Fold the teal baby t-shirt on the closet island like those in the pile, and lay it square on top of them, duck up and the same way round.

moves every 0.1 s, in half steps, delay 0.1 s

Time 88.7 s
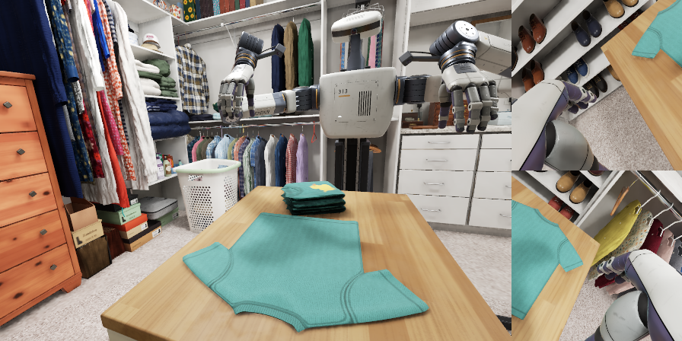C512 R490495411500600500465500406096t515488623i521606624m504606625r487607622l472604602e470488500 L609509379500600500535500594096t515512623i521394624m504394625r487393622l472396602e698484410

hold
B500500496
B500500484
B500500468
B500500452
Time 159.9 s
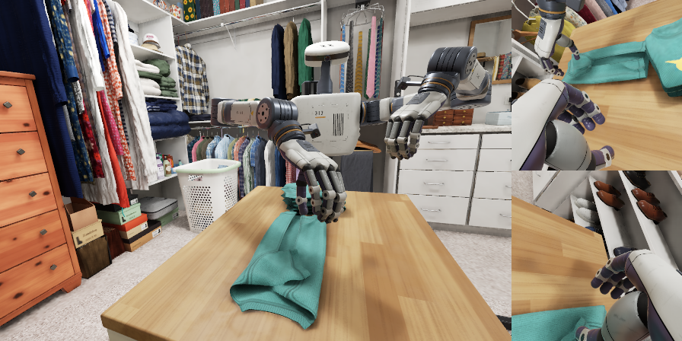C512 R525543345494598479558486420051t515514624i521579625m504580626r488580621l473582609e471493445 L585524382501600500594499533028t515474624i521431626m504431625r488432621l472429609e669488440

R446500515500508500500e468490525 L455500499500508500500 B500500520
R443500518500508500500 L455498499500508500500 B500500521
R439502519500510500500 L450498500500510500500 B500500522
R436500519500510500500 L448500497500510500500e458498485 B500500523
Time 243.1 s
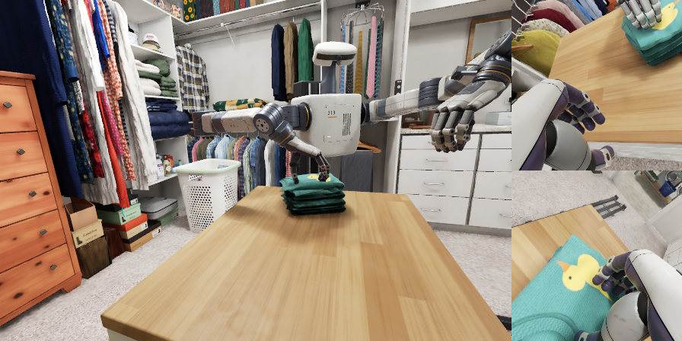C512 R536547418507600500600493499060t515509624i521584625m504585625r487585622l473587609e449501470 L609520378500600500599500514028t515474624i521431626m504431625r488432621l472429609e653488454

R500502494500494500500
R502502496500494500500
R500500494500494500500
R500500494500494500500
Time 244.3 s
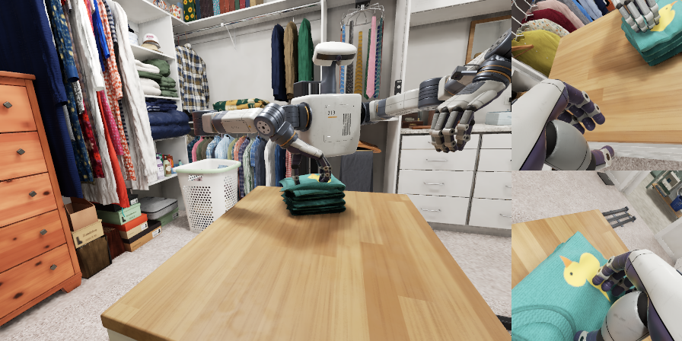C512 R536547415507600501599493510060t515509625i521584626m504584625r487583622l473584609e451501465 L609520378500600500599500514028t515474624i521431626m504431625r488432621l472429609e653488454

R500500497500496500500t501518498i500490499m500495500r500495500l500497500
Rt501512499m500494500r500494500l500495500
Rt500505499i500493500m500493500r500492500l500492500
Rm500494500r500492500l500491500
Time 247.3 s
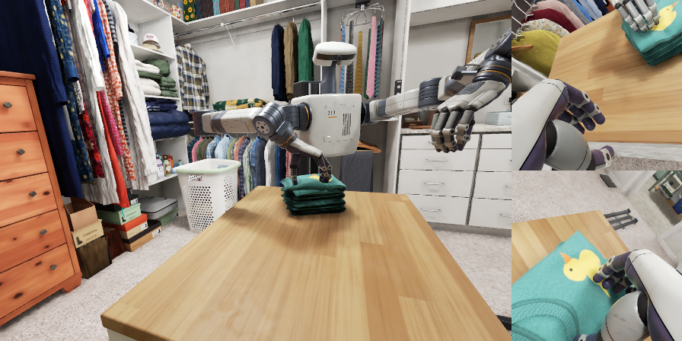C512 R536546415507600501599493512073t515503625i521591626m504590625r487591622l473591609e451501465 L609520378500600500599500514028t515474624i521431626m504431625r488432621l472429609e653488454

R500464500
R500462500
R499460499l499503499
R496460498501502501500
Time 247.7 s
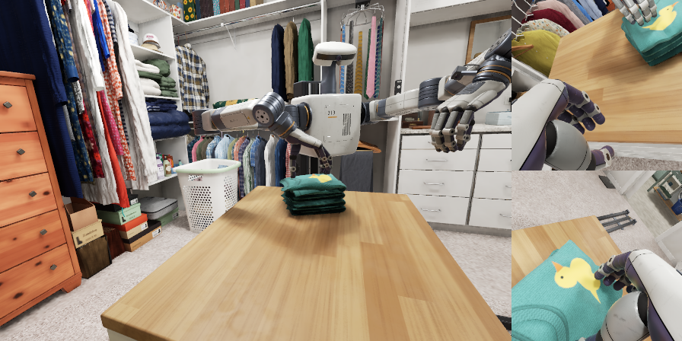C512 R535539415507600501599493512080t515499625i521594626m504594625r487595622l474593608e451501464 L609520378500600500599500514028t515474624i521431626m504431625r488432621l472429609e653488454

R490458498500506503500
R482456498500508503500
R470454498500508503500
R462456497500506503500
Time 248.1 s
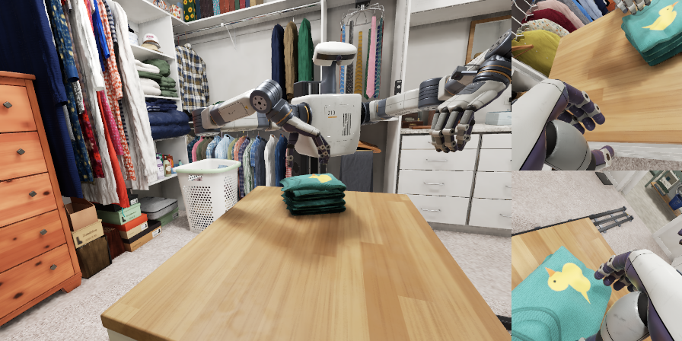C512 R533531414505600501599495509080t515499625i521594626m504594625r487595622l473595607e451500465 L609520378500600500599500514028t515474624i521431626m504431625r488432621l472429609e653488454

R458460496500508503500
R456466497500508503500
R456472497500508503500
R456476497500508503500
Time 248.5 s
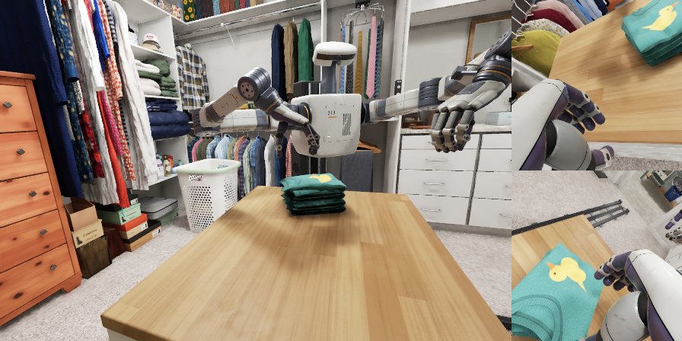C512 R525524414504600500600496503080t515499625i521594626m504594625r487595622l473595607e449500468 L609520378500600500599500514028t515474624i521431626m504431625r488432621l472429609e653488454

R456480497501506501500e497510514
R453482497501506501500e495510515
R453484497500506503500e497510514 Le499502499
R453484497500508503500
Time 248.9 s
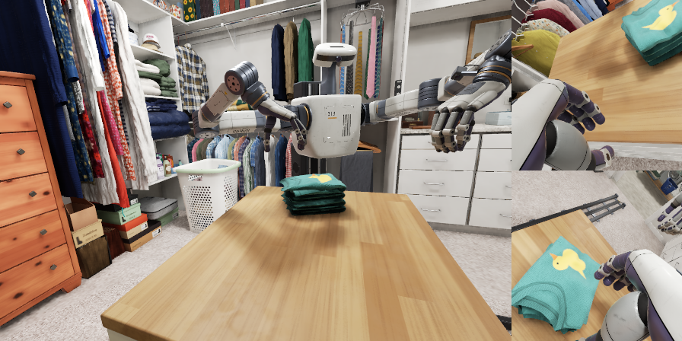C512 R516520413503600500600497499080t515499625i521594626m504594625r487595622l473595607e448502472 L609520378500600500599500514028t515474624i521431626m504431625r488432621l472429609e653488454

R455488499500506503500
R453490497500506503500
R455492499500506503500
R458494499501506501500
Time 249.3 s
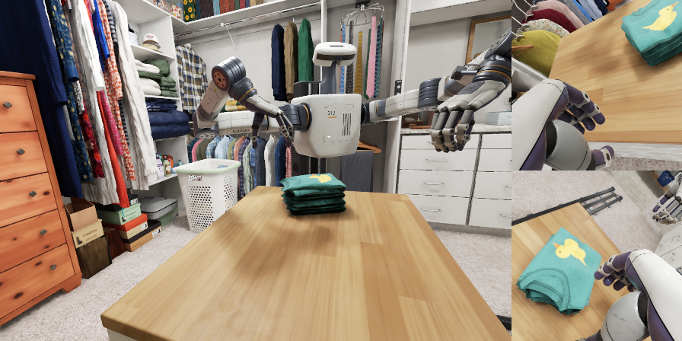C512 R507517413501600500600499495080t515499625i521594626m504594625r487595622l473595607e447503475 L609520378500600500599500514028t515474624i521431626m504431625r488432621l472429609e653488454

R460496499501504501500
R465498498501504501500
R469498499
R480500499
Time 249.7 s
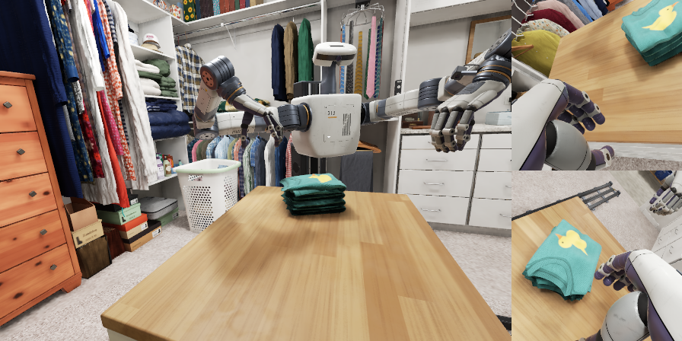C512 R499517412500600500600500491080t515499625i521594626m504594625r487595622l473595607e447503477 L609520378500600500599500514028t515474624i521431626m504431625r488432621l472429609e653488454

hold
R500500500499500501500
hold
hold
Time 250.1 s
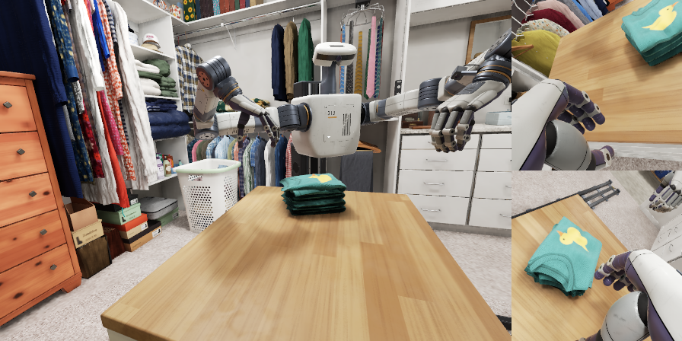C512 R498516412500600500600500491080t515499625i521594626m504594625r487595622l473595607e447504478 L609520378500600500599500514028t515474624i521431626m504431625r488432621l472429609e653488454

hold
hold
hold
hold
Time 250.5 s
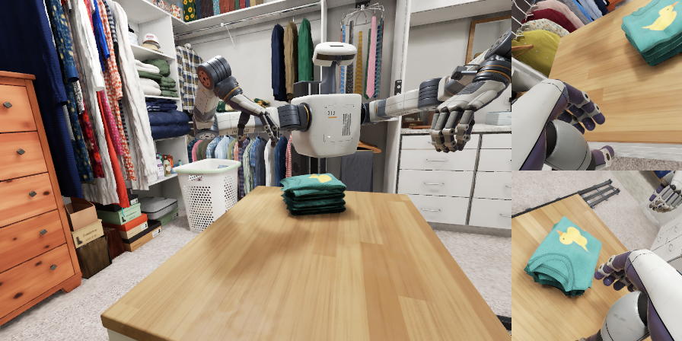C512 R498516412500600500600500491080t515499625i521594626m504594625r487595622l473595607e447504478 L609520378500600500599500514028t515474624i521431626m504431625r488432621l472429609e653488454

hold
hold
hold
hold
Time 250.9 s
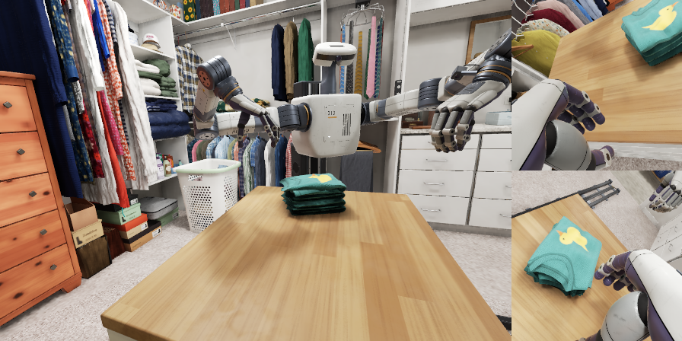C512 R498516412500600500600500491080t515499625i521594626m504594625r487595622l473595607e447504478 L609520378500600500599500514028t515474624i521431626m504431625r488432621l472429609e653488454

done
